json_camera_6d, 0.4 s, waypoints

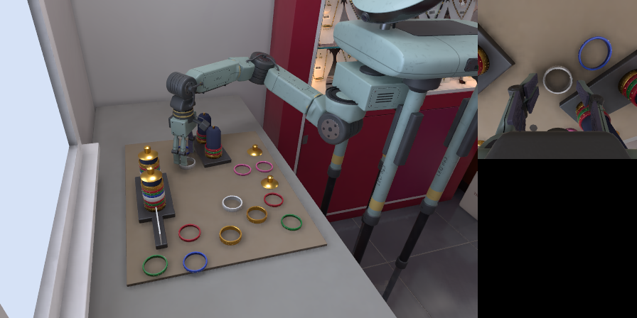R -179 -16 1142, -4 83 56, 32 -52 79, 69. Base. Camera 691, 4 -82 -56
{"arm": {"position": [-0.179, -0.016, 1.142], "rotation": [-0.947, -0.210, 0.245, 0.320, -0.523, 0.790], "gripper": 0.069}, "base": [0.000, 0.000, 0.000]}

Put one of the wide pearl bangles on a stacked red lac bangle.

{"arm": {"position": [-0.180, 0.000, 1.154], "rotation": [-0.946, -0.211, 0.244, 0.320, -0.522, 0.791], "gripper": 0.069}, "base": [0.000, 0.000, 0.000]}
